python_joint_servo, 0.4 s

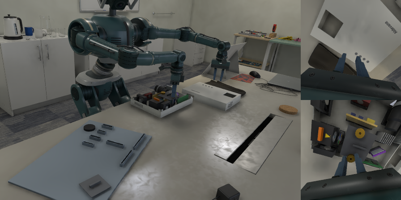R joints 82 -2 -91 78 -97 87 -130, 428 92 91, 0 0 -100, -50 86 0, 24. L joints 86 66 -90 73 89 -86 -60, 495 485 117, 0 0 -100, -92 -38 0, 30. Torso joints 334. Base. Camera 1099 -959 578, -57 72 -40, 76 64 7
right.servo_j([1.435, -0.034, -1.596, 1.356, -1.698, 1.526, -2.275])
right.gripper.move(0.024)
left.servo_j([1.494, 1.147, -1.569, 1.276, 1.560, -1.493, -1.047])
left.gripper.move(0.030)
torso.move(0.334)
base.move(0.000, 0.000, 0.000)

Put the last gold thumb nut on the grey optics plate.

right.servo_j([1.429, -0.028, -1.600, 1.365, -1.706, 1.513, -2.271])
right.gripper.move(0.016)
